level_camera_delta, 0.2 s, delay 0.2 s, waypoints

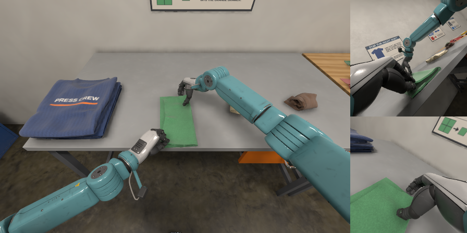R 35 464 524, -32 95 -1, -24 -7 97, 55, tips 15 12 124, 21 82 125, 4 82 125. L -35 456 286, 49 71 51, -31 69 -65, 0, tips 15 -37 125, 21 -49 125, 3 -49 126. Base. Head 0 49. Camera 1306, 0 75 66, 100 0 0

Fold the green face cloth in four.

R500494500500500500501t500498499i500500500m500500500 L500502502498500500500t504472486i498513492m502505494 B500500500
